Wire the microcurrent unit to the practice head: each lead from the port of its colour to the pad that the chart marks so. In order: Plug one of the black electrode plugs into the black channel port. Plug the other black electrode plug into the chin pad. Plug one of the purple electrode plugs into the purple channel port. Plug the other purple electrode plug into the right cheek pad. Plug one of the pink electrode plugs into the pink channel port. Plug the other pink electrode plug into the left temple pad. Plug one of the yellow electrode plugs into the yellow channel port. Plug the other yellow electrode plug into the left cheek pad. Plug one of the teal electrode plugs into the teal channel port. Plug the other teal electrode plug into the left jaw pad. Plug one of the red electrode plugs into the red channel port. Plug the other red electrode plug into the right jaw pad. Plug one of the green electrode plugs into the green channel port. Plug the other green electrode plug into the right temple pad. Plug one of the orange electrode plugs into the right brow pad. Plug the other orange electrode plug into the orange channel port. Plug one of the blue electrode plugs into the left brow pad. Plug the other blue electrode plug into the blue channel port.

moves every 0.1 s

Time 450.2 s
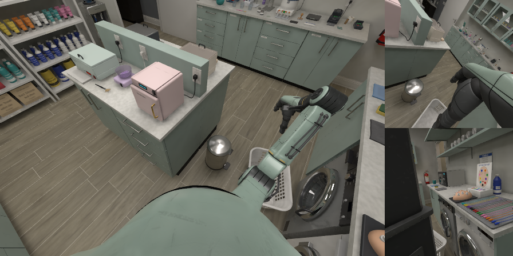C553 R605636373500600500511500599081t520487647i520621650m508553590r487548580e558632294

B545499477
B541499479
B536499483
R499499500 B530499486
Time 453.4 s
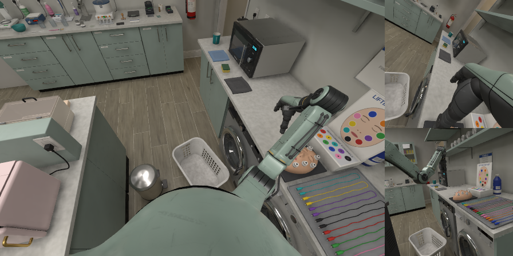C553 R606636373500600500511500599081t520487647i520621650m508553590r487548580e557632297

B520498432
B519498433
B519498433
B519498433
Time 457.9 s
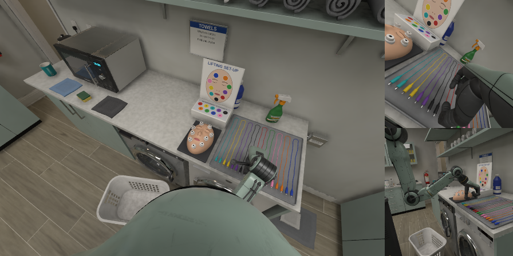C553 R574685339501600503544496590023t522525629i523582630m508553590r487548580e510662251

R493520493t500508499i500495500
R498508499t500506500i500496500
Rt500506500i500498500
R501500500t500498499i500496499
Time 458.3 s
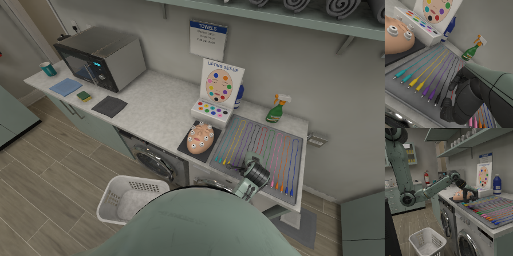C553 R572690337501600503546497589011t522535629i523576631m508553589r487548580e506662247

Rt501505497i502490496m500500497r500500497
Rt500499500i500501500m500500501r499500500
R499501500t500499501i499508501m500500501r500500501
R498509501t499495501i498511502
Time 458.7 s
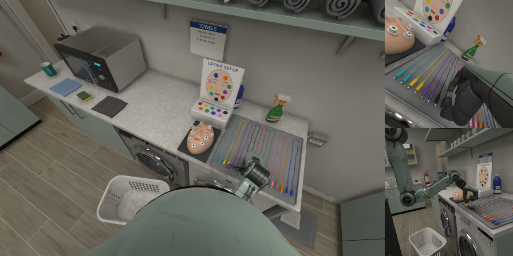C553 R573690337501600503546497589010t522535628i524575630m508552589r486548579e506662247

R497518502t500496501
R497521501
R497519501
R498515501
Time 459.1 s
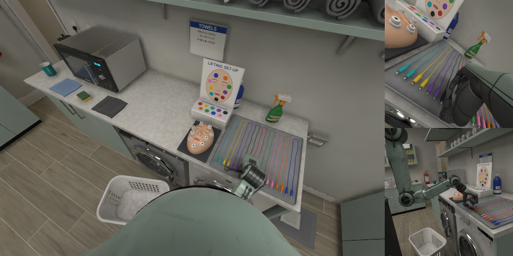C553 R571699337501600503546497589016t522531629i523581631m508553590r487548580e505662245

R499511500
R500508500
R500506500
R501504502
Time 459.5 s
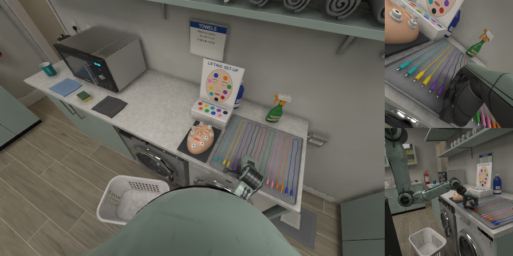C553 R571703338501600503546497589016t522531629i523581631m508553590r487548580e504662244

R502501505
R505499511
R508500515
R509500516
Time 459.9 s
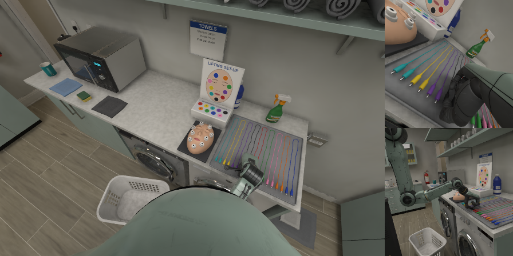C553 R573703342501600503545497589017t522531629i523581631m508553590r487548580e507662248

R508500515
R506500512
R504500508
R501498502
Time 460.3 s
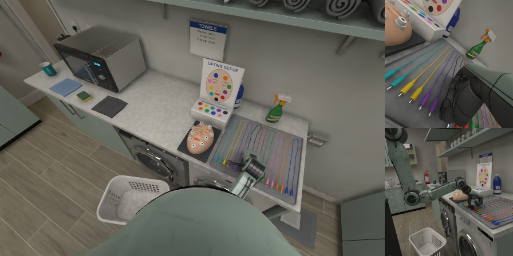C553 R576703347501600503546497589017t522531629i523581631m508553590r487548580e511662252

R499496499
R499491498
R499488499
R500492500
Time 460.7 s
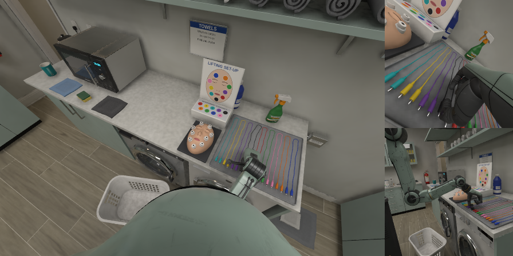C553 R576699347501600503546497589017t522531629i523581631m508553590r487548580e511662252

R500497500
hold
hold
R500498500500494500500t500502500i500498500
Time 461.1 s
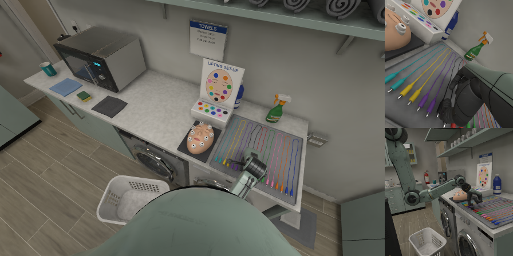C553 R576698347501600503544497590017t522531629i523581631m508553590r487548580e511662252

R500496500500487499500t500505500i501495500
R501495500500484499500
R500496500500485500500i501496500
R500498500500491500500t500502500i500498500
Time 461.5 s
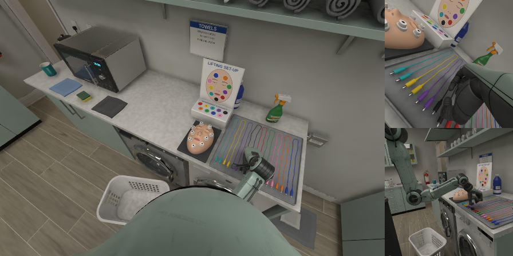C553 R576697347502600503524496597009t522536629i524576631m508552590r487548580e513661254

hold
Rt500501498i500496498m500500499r500500499
Rt500499500i499500500m500500501r499500500
Rt500500499i500499500m500500501r500500499
Rt500500501i500502501r500500501
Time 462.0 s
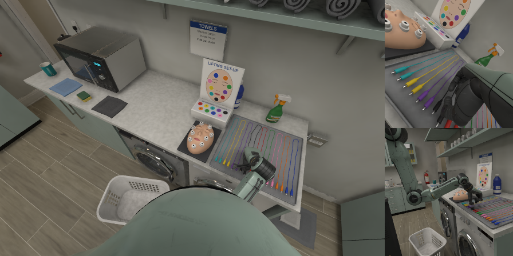C553 R576697347502600503523496597008t522537628i524574630m508552590r486548579e514661255

R500501500e499494499
Re498488498
Rm500500499e498485498
Rr500500499e498484498
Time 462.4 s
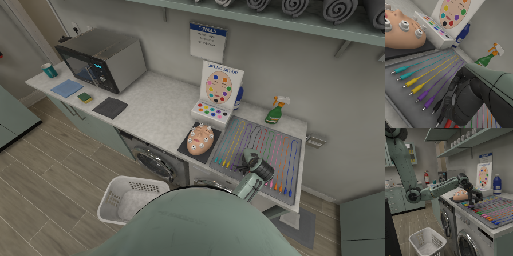C553 R576701347502600503523497597008t522537629i524575631m508552590r487548580e514661254

Re498483498
Re498482498
Re498482498
R500500500e499483499
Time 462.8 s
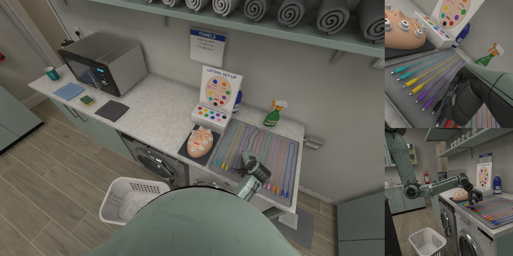C553 R576709347502600503523497597008t522537629i524575631m508552589r487548579e513662253

Re499486499
Re499490499
R500499500
hold
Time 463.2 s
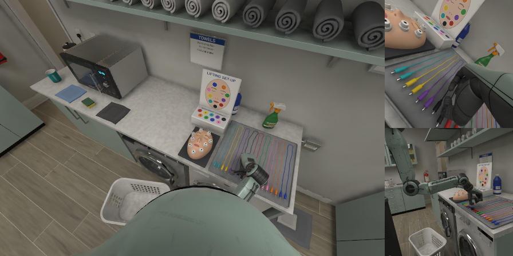C553 R576714347502600503523496597008t522537629i524575631m508552589r487548579e512662253

hold
hold
R500497500501492500500
R500495500501485500500
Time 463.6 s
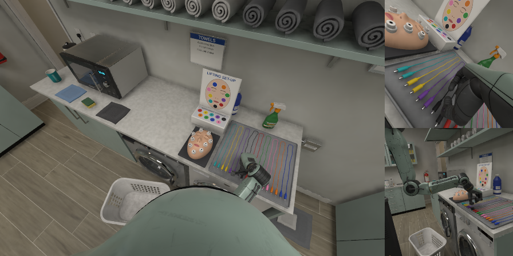C553 R576713347502600504515495599008t522537629i524575631m508552589r487548579e513662254

R501495501500483500500
R501495502500482500500
R501495501500482500500
R501495501500483500500
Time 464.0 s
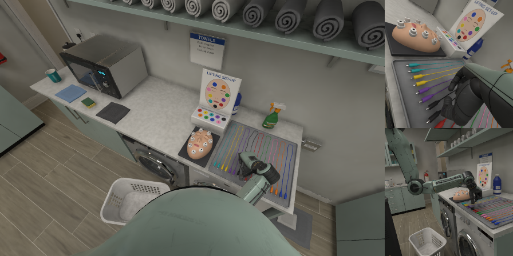C553 R576711347501600505487495599008t522537629i524575631m508552589r487548579e519661258

R500495501500483500500
R500495502500483500500
R500495502500483500500
R501495502499482500500
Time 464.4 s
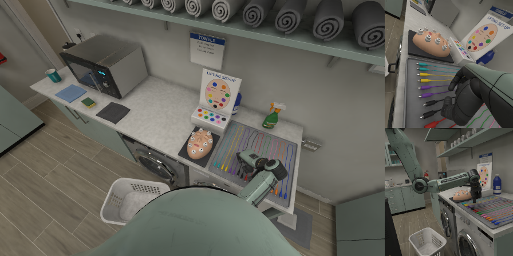C553 R576708348500600505461495592008t522537629i524575631m508552589r487548579e526659263

R501495502499482500500
R501495502500483500500
R500495502500483500500
R500496502500483500500
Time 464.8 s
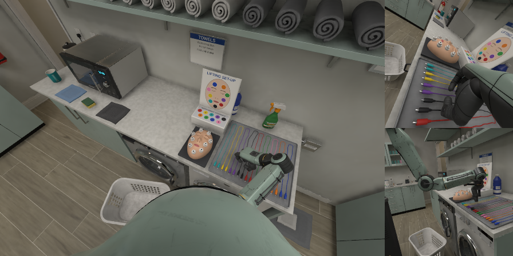C553 R576706349500600505438496578008t522537629i524575631m508552589r487548579e533656269

R501496503500483500500
R501496503500483500500
R501497504500483500500
R501499504500483500500
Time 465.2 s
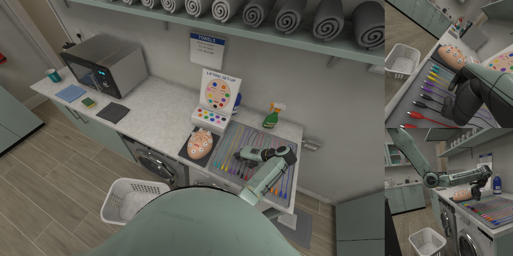C553 R576705350499600505419496559008t522537629i524575631m508552589r487548579e540652276

R501504503499484500500
R501508502499487500500
R500507502500493500500
R500503501
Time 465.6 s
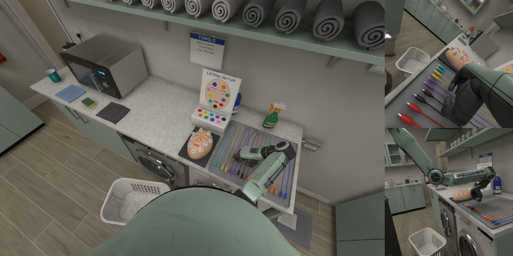C553 R577708351498600504411496545008t522537629i524575631m508552589r487548579e544648281

R500501500
hold
hold
R500497499500508500500
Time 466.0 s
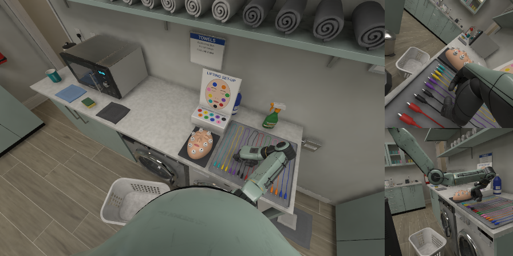C553 R577708351498600504412496547008t522537629i524575631m508552589r487548579e544648282

R500495498500516500500
R499494496500519500500
R499494495500519501500
R499496495500519501500
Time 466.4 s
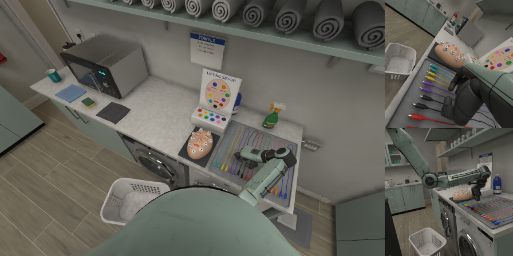C552 R577705350499600505429496570008t522537629i524575631m508552589r487548579e539653275

R499497495500519500500
R499498495500519500500
R499498494500519500500
R499498493500518500500
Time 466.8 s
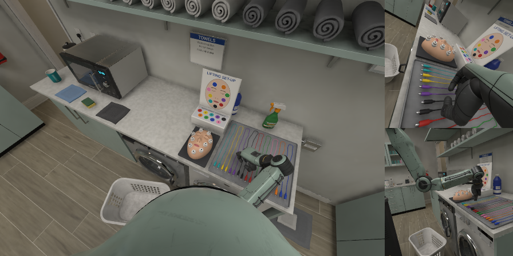C553 R576704347500600505453496588008t522537629i524575631m508552589r487548579e531657267

R500498493500518501500
R500499494500519501500
R499500494500519500500
R498500493500518500500
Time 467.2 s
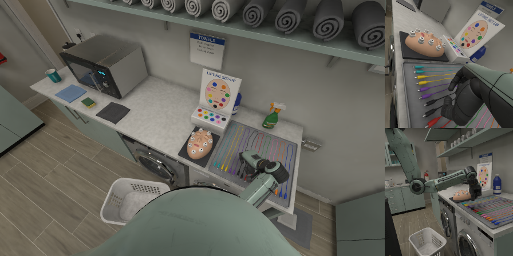C553 R576704344500600504480496598008t522537629i524575631m508552589r487548579e522660260

R499500493500518500500
R499500494500519500500
R499501494500519500500
R499501493500519500500
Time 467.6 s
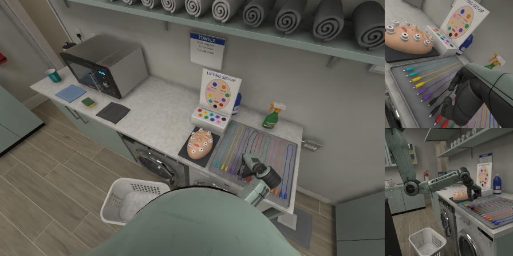C553 R576704341500600504510496599008t522537629i524575631m508552589r487548579e514661254

R499502494500518500500
R499503494500518500500
R500504495499518500500
R500507497500517500500
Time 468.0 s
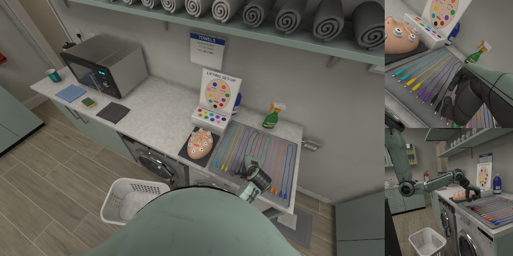C553 R576705339501600504537496593008t522537629i524575631m508552589r487548579e508662249

R500511498500514500500
R499508499500508500500
R499504500
hold
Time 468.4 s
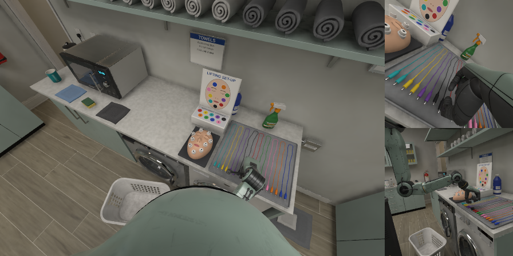C553 R576708339501600504547496588008t522537629i524575631m508552589r487548579e506662246

hold
hold
R496508501t500496500i499504500
R493517502500501500500t500494500i499506500
R492519503
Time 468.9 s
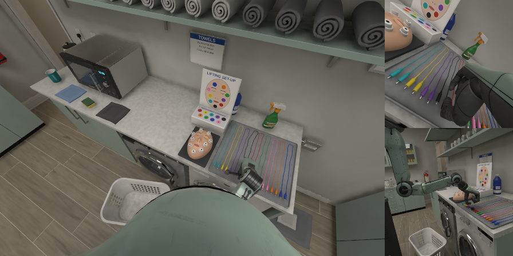C553 R574712339501600504547496588013t522534629i523579631m508552589r487548579e505662245

R493517503500501500500
R496514502500501500500
R498511501
R500509500
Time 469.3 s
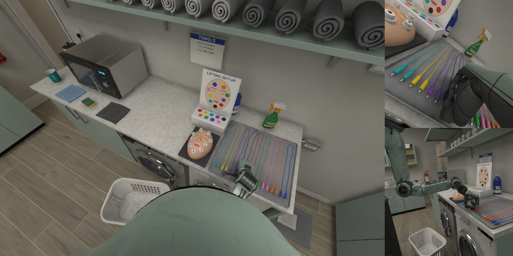C553 R572719340501600503548497588017t522531629i523581631m508552589r487548579e504662245

R500506500
R501503502
R503501505
R506500510
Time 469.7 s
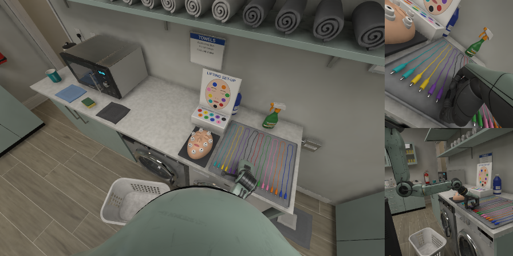C553 R573720341501600504548496588017t522531629i523581631m508552589r487548579e505662246

R508500515
R509500516
R508500515
R506500511
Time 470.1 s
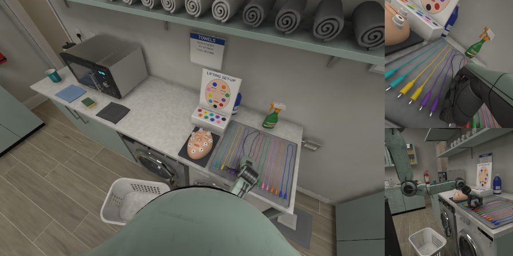C553 R576720347501600503548497588017t522531629i523581631m508552589r487548579e510662251

R504499507
R501498503
R499495500
R499491498
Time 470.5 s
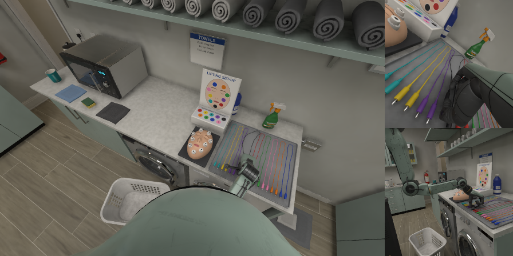C553 R577719349501600503548497588017t522531629i523581631m508552589r487548579e511662252

R500489498
R500492499
hold
hold
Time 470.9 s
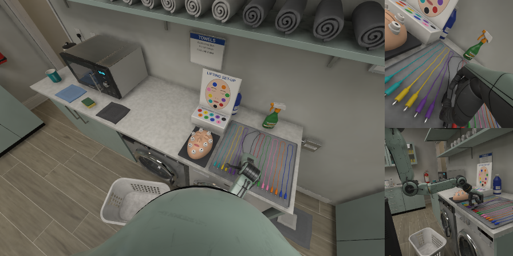C553 R577716349501600504548496588017t522531629i523581631m508552589r487548579e511662252

R500497501500492500500t500502500i500498500
R500495501500484499500t500505500i501495500
R501494500500481499500
R501495500500481500500i501496500
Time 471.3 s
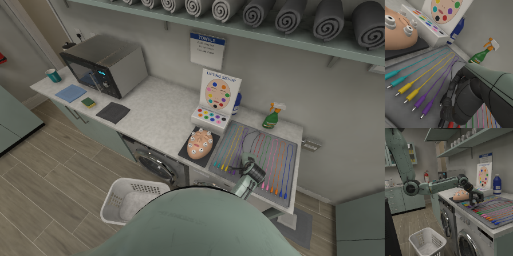C553 R577714349502600504530496595011t522535629i524577631m508552589r487548579e513661254

R500495500500481500500t500502500i500498500
R500495501500481500500
R501495501500482500500t500499499i500497499
R501495501500482500500t500504497i501493497m500500497r500500497
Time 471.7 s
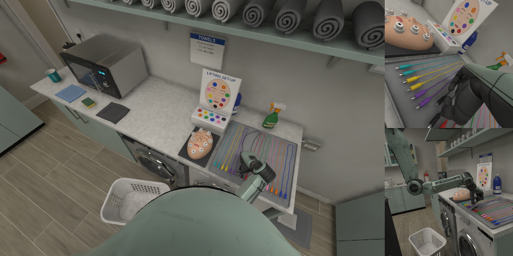C553 R577712349501600504501496600008t522537629i524575630m508552589r487548579e518661258

R500495501500481500500t500501500i499500500m500500501r500500501
R500495502500481500500m500500501r500500501
R501495502500481500500i499504502
R501495502500482500500
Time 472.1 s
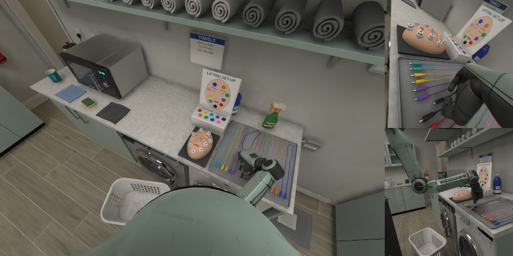C553 R577710350500600505472495596006t522538629i524575631m508552589r487548580e526659263

R501495502500482500500
R500495502500481500500
R500495502500481500500
R501495502499482500500
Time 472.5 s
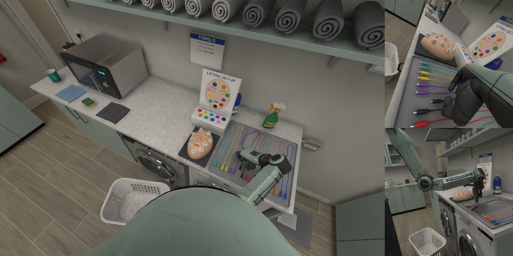C553 R577708351500600505445495584007t522538629i524575631m508552589r487548580e533656270

R501495503499482500500
R501495503500481500500
R501497503500481500500
R501499504500482500500
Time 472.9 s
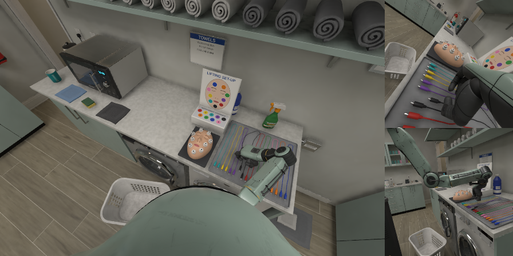C553 R578706352499600505424496564007t522538629i524575631m508552589r487548580e541651277

R501504504500484500500
R501508503500487500500
R501506502500492500500
R500503501
